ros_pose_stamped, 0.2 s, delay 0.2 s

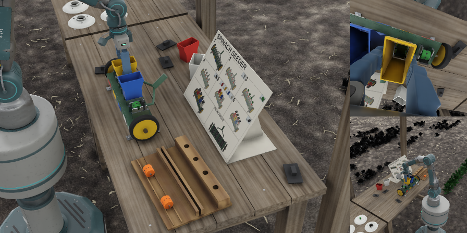R 425 -186 168, 0 0 -100, 38 93 0, 49. Base. Camera -400 -1503 1196, 48 60 -64, 75 -66 -5
pose: {position: {x: 0.4250, y: -0.1858, z: 0.1682}, orientation: {x: 0.192, y: 0.981, z: 0.000, w: 0.002}}
gripper: {position: 0.0489}
base: {forward: 0.0000, left: 0.0000, turn_left: 0.000}

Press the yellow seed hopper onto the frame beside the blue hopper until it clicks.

pose: {position: {x: 0.4246, y: -0.1857, z: 0.1496}, orientation: {x: 0.192, y: 0.981, z: 0.000, w: 0.002}}
gripper: {position: 0.0391}
base: {forward: 0.0000, left: 0.0001, turn_left: 0.000}
